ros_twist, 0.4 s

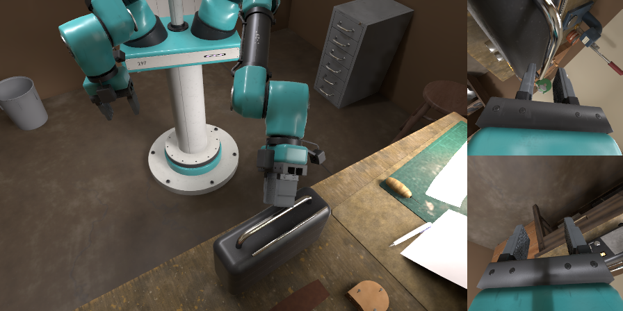R 617 -196 188, 8 17 -98, 9 98 17, 60. L 967 102 204, 74 -26 -62, 67 24 70, 31. Camera 1276 -64 721, -64 16 -75, 22 98 1

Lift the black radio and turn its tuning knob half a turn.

right_twist: {linear: {x: 0.190, y: 0.111, z: -0.056}, angular: {x: 0.54, y: -0.25, z: -0.30}}
right_gripper: {position: 0.044}
left_twist: {linear: {x: 0.042, y: -0.014, z: -0.036}, angular: {x: 0.00, y: -0.01, z: 0.00}}
left_gripper: {position: 0.031}
